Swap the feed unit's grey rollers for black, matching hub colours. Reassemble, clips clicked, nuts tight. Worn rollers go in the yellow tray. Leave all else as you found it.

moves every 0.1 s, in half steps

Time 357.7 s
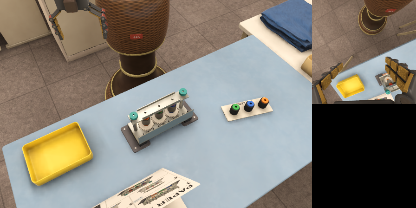C555 R439641418500600500599500512132e461504495

R500496502
B503499500
B512498500
B521496500
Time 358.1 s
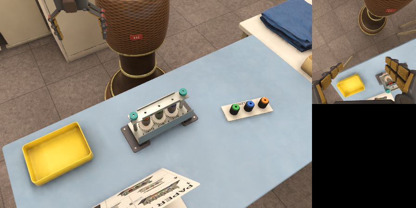C555 R438640415500600500599500511132e461504493

B527495500
B526494500
B520496500
B510498500
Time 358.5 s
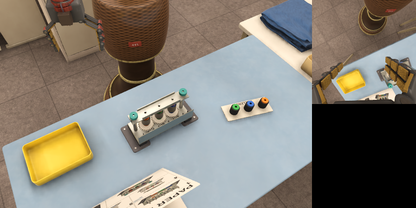C555 R437642404500600501599500512132e460504482

R501492514
hold
hold
hold
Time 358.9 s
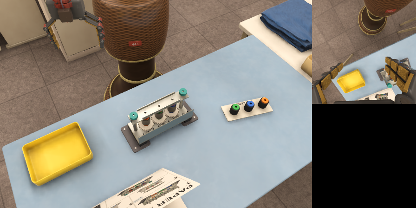C555 R438641405500600500599500511132e460504482

hold
hold
hold
hold
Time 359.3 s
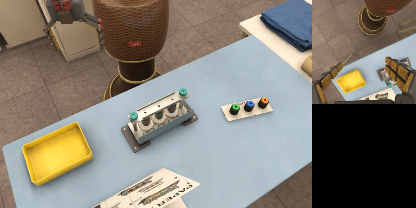C555 R438641405500600500599500512132e460504482

hold
hold
R513498487500518500460
R529496471498540500460
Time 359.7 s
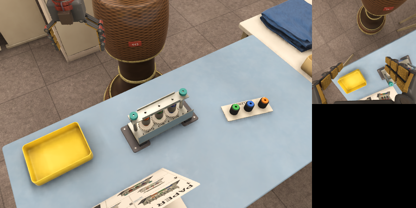C555 R439641403500600500600500503132e461504481

R548496452498566500460
R561496437500586500500
R570498427500596500500
R574498426498600498500
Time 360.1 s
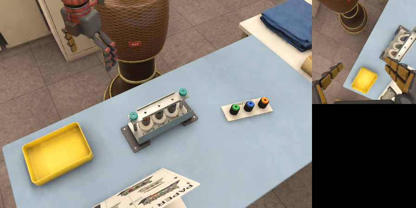C555 R452641389499600501583501444132e464507473

R574496428498600498500
R572496427498602498460
R572496425498602498460
R572498425496602498460
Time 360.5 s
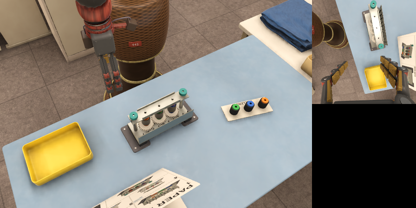C555 R467641373499600501522501403103e469512462

R570502429496600500460
R563510435498602500460
R553524445498602498460
R540540458498600498460
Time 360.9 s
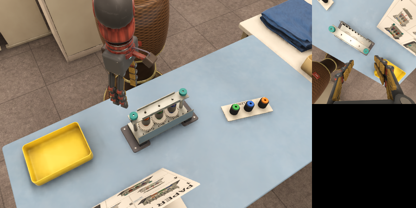C555 R480645360499600501451501413066e474519450

R527554473496596498468
R515560483496588500500
R506550494498562500500
R500532500498536498500
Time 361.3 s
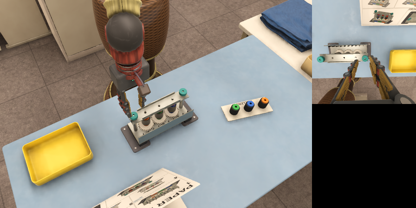C555 R484657357499600501413500450039e476526443

R498514502498516498500
R498506504
hold
hold
hold
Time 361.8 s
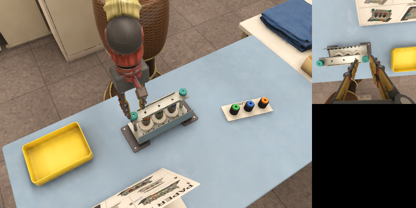C555 R484658357500600500411500454039e476526442

hold
hold
R496496504
R496494504
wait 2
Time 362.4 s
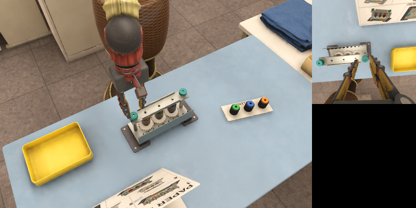C555 R483658357500600500411500454039e476526442

hold
R494516504
R490534505
R490542505500502500500
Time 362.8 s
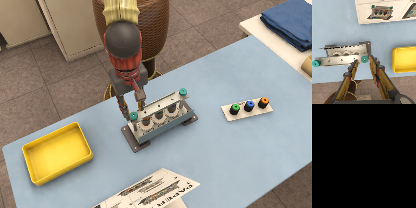C555 R482663358500600501411500454039e476528441

R496534502498502500480
R498518502
R498506502
R498498502
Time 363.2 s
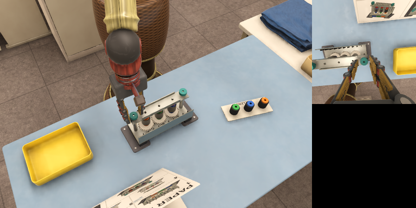C555 R482667357500600500411500455038e476530439

hold
hold
hold
hold
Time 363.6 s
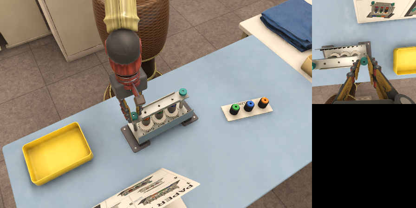C555 R482667357500600500411500455025e476530439

hold
R500496502500456500492
R500496502500414500500
R498496504500394500500
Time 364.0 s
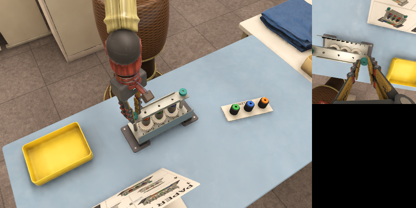C555 R482667357500600500435500424024e476530439

R498496504500392500500
R498496504500392500500
R498496502500392500500
R498496502500392500500
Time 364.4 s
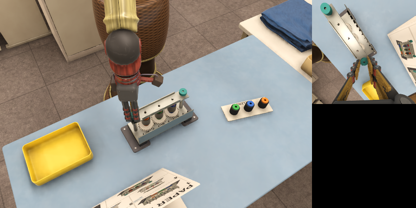C555 R482667357500600500507500400024e476530439

R498496502500392500500
R498496502500392500500
R498496502500392500500
R498496502500392500500
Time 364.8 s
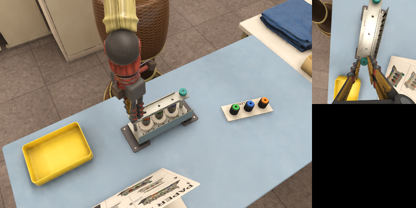C555 R482667357500600500575500434024e476530439

R500496502500392500500
R500496502500392500500
R500496504500392500500
R500496504500394500500
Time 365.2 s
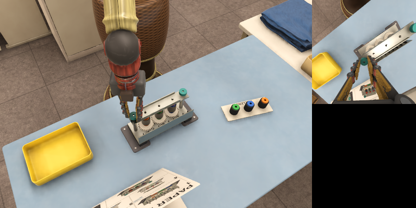C555 R482667357500600500600499506024e476530439

R500496504500394500500
R500496504500392500500
R500496504500392500500
R500496504500392500500
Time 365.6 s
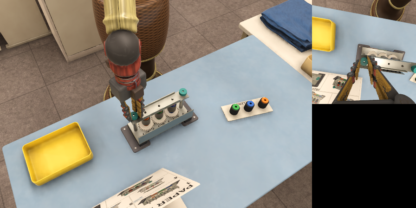C555 R482667357500600500568499574024e476531439

R500496504500392500500
R500496504500392500500
R500496504500392500500
R500496504500392500500
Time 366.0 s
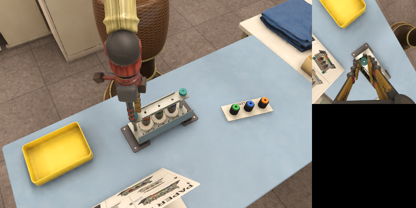C555 R482667357500600501496499600024e476531439

R500496504500392500500
R498496504500392500500
R498496504500392500500
R498496504500392500500
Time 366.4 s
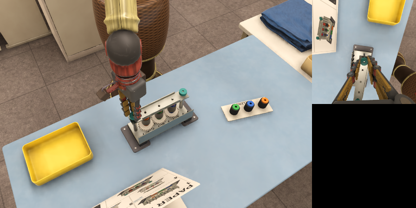C555 R482667357500600501427499568024e476531439

R498496504500400500512
R498496504500432500500
R498496504500466500500
hold
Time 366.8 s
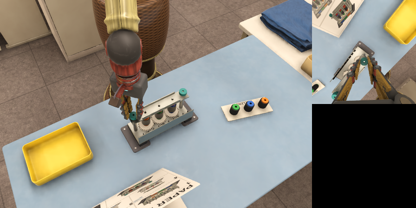C555 R482667357500600501405500532027e476531439

hold
hold
hold
hold
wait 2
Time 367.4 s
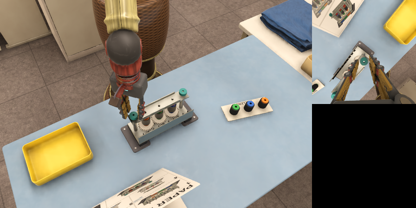C555 R482667357500600501405499533036e476531439

R498496502498546500500
R498498502498592500500
R498498502500614500500
R498498502500616500500
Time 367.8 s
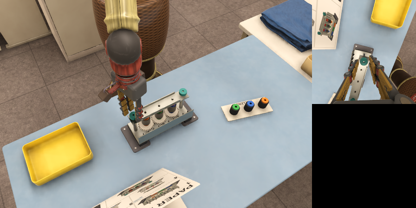C555 R482667357500600500434500575036e476531439

R498496500500616500500
R500496502500616500500
R498496502500616500500
R498498502498616500500
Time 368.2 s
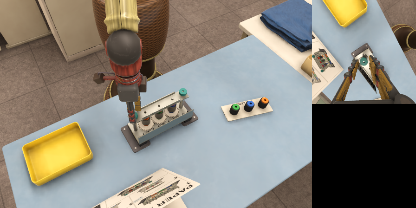C555 R482667357500600501512499599036e476531439

R498498502498616500500
R498496502500616498500
R498496502500616498500
R498496502500616500500
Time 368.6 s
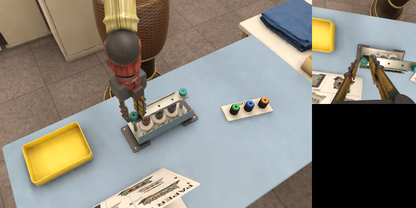C555 R482667357500600500582500557036e476531439

R498498504500616500500
R498496504500616500500
R498498504500616500500
R498496502500616500500
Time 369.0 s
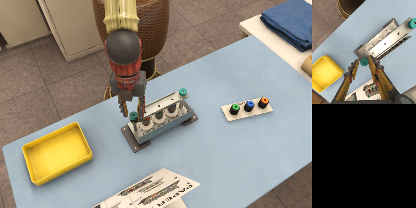C555 R482667357500600500597500477036e476531439

R500498502500616498500
R500496502498616498500
R498498504498614500500
R498496504500614500500
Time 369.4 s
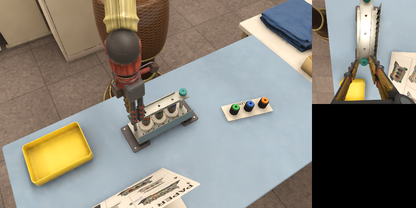C555 R482667357500600499549500413036e476530440

R500498502500616500500
R500498500500616500500
R500498502500616500500
R498496504500616498500
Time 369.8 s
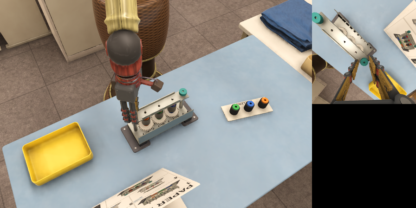C555 R482667357499600500468500405036e476531439

R498496504498616498500
R498496502498608500483
R500498502500574500500
R500498500500536500500
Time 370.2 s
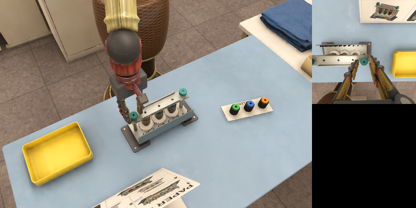C555 R482667358500600500413500450036e476531439

hold
hold
hold
hold
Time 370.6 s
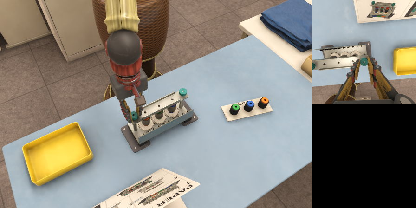C555 R482667357500600500411500454025e476531439

hold
hold
R498496504500454500492
R498496504500408500500
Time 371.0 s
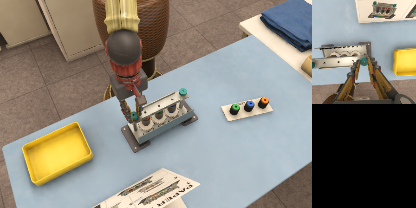C555 R482667357500600500417500445024e476531439

R498496504500386500500
R498496502500384500500
R498496502500384500500
R498496502500384500500
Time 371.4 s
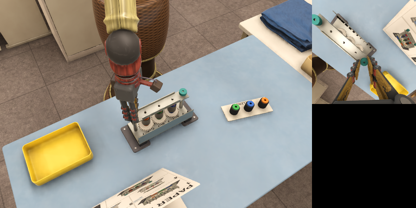C555 R482667357500600500485500401024e476531439

R498496502500384500500
R498496502500384502500
R498496502500384502500
R498496502500384500500
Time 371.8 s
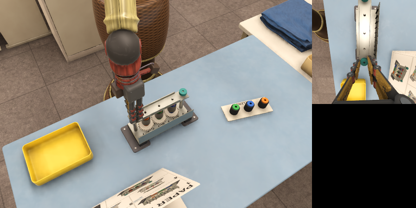C555 R482667357500600500563500422024e476531439

R500496502500384500500
R500496502500384500500
R500496502500384500500
R500496502500384500500
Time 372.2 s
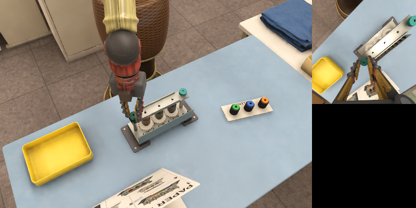C555 R482667357500600500600500495024e476531439

R500496502500384500500
R500496504500384502500
R500496504500384502500
R500496504500384502500
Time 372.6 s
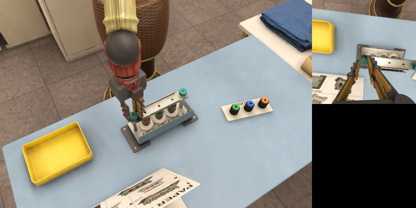C555 R482667357500600500571500571024e476531439

R500496504500384500500
R500496504500384500500
R500496504500384502500
R500496504500384502500
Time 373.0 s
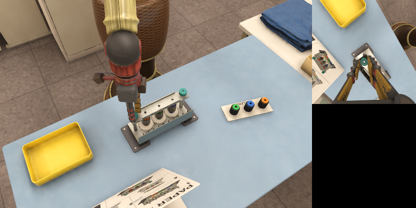C555 R482667357500600500495500600024e476531439

R500496504500384500500
R498496504500384500500
R498496504500384500500
R498496504500390500512
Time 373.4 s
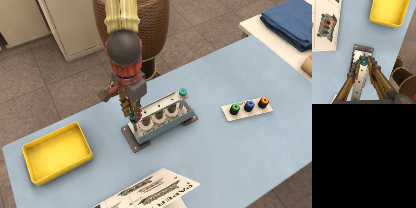C555 R482667357500600500422500563024e476531439

R498496504500426500500
R498496504500464500500
hold
hold
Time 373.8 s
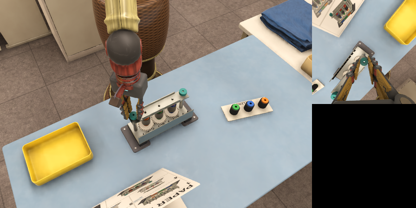C555 R482667357500600500405500532030e476531439

hold
hold
hold
hold
R498496502500546500500
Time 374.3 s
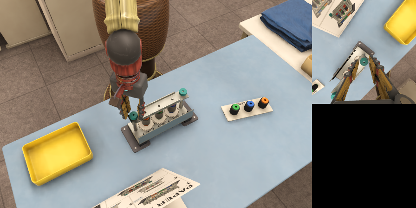C555 R482667357500600500405500533036e476531439

R498496502500592500500
R498496502500614500500
R498496502500616500500
R498498500500616500500
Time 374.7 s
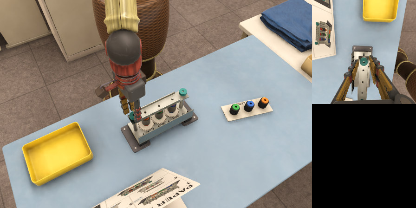C555 R482667357500600501451499587036e476531439

R498498500500616500500
R498496502498616500500
R498496502498616500500
R498496504500616500500
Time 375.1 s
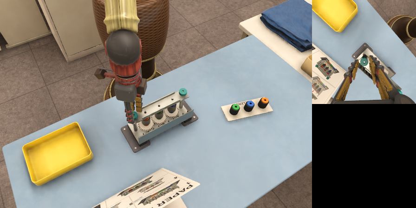C555 R482667357500600500533500595036e476531439

R498498502500616498500
R498496502500616498500
R498496502500616500500
R498496504500616500500
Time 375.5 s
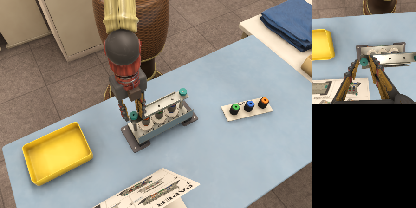C555 R482667357500600500592500539036e476531439

R500496504500616500500
R498496504500616500500
R498496502500616500500
R498498502500616498500
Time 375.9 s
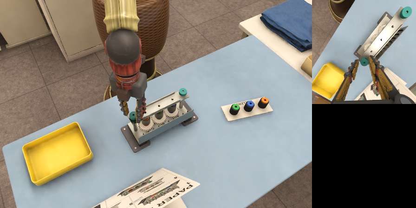C555 R482667357500600500591500458036e476531440

R500498502500616498500
R500498502500614500500
R500496502500614500500
R500496504498616500500
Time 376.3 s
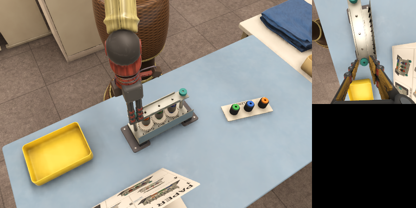C555 R482667357500600500530500405036e476531439

R498496504498616500500
R498496504500616500500
R498496502500616500500
R500498500500616500500
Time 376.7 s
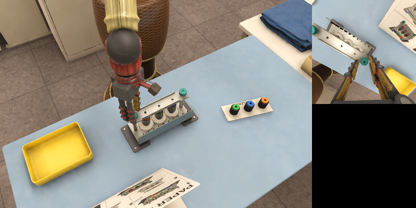C555 R482667358500600500449500414036e476531440

R500498500500608500483
R500496502500574500500
R500496502498536500500
hold
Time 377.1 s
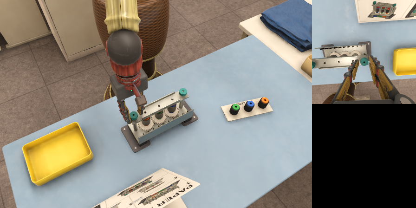C555 R482667357499600500411500454035e476531440

hold
hold
hold
hold
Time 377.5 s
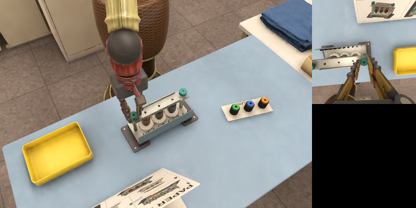C555 R482667357499600500411499454024e476531440

R498496502500500500492
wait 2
R498496504500454500500
R498496504500406500500
R498496502500386500500
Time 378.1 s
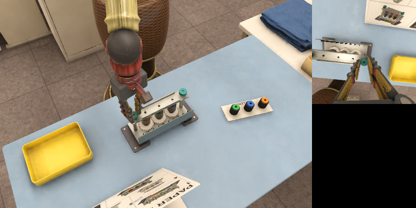C555 R482667357500600500430499429024e476531440

R498496502500386500500
R498496502500384500500
R498496502500384500500
R498496502500384500500
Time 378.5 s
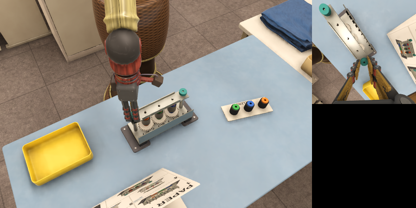C555 R482667357500600499505499400024e476531440

R498496502500384500500
R498496502500384502500
R498496502500384502500
R500496502500384502500
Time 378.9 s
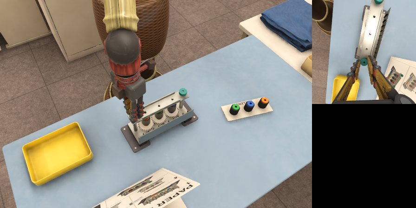C555 R482667357500600499578499437024e476531440

R500496502502384500500
R500496502502384500504
R500496502500384502500
R500496502500384502500
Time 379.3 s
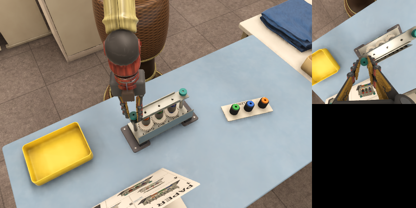C555 R482667357500600500599499516024e475531440

R500496502500384500500
R500496504500384500500
R500496504500384500500
R500496504500384502500
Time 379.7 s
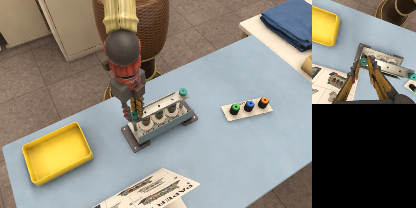C555 R482667357500600500555499584024e476531439

R500496504500384500500
R500496504500384500500
R500496504500384500500
R500496504500384500500
